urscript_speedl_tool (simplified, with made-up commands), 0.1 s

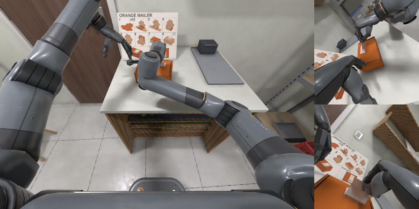R 1 274 560, 11 74 66, 25 -67 70, 0, tips 17 39 123, 24 49 125, 6 52 124, -12 43 119. L -210 276 575, -14 99 0, -96 -14 -24, 96, tips 16 17 120, 29 -109 122, 6 -111 123, -18 -110 119. Base. Head 0 50. Camera 1226, 0 77 64, 100 0 0

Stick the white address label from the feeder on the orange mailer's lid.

right: speedl(in_tool([-0.008, -0.019, 0.033, 0.00, 0.00, 0.00]), a=5)
right: rq_move(255)
right: set_thumb([0.000, 0.000, 0.000])
right: set_index([0.000, 0.000, 0.000])
right: set_middle([0.000, 0.000, 0.000])
right: set_ring([0.000, 0.000, 0.000])
left: speedl(in_tool([0.000, 0.000, 0.000, 0.00, 0.00, 0.00]), a=5)
left: rq_move(0)
left: set_thumb([0.000, 0.000, 0.000])
left: set_index([0.000, 0.000, 0.000])
left: set_middle([0.000, 0.000, 0.000])
left: set_ring([0.000, 0.000, 0.000])
set_base([0.000, 0.000, 0.00])
set_head([0.00, 0.00])
